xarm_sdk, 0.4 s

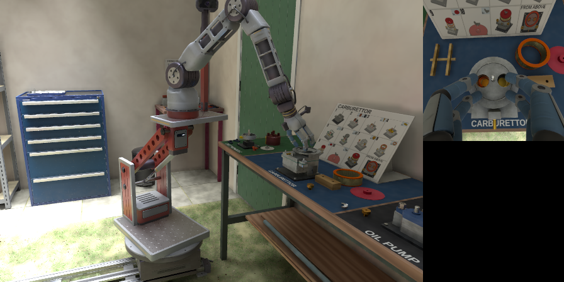R 766 240 134, 17 49 -86, 94 -33 0, 47, tips 18 -34 147, 18 29 147, -18 30 147, -18 -30 147. Base. Camera 1515 -885 473, -75 62 -25, 63 77 1
arm.set_servo_cartesian([765.6, 240.5, 134.0, -179.8, -30.9, 70.6])
arm.set_gripper_position(318)
arm.move_thumb(18.4, -34.5, 146.9)
arm.move_index(18.4, 28.8, 147.0)
arm.move_middle(-18.4, 30.1, 146.9)
arm.move_ring(-18.4, -29.7, 147.0)
base.move(0.0, 0.0, 0.0)

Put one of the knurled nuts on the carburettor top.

arm.set_servo_cartesian([769.6, 232.7, 138.0, -179.8, -30.9, 70.6])
arm.set_gripper_position(236)
arm.move_thumb(18.3, -27.2, 146.7)
arm.move_index(18.4, 23.7, 146.6)
arm.move_middle(-18.4, 24.0, 146.6)
arm.move_ring(-18.4, -23.7, 146.6)
base.move(-0.1, -0.2, 0.0)
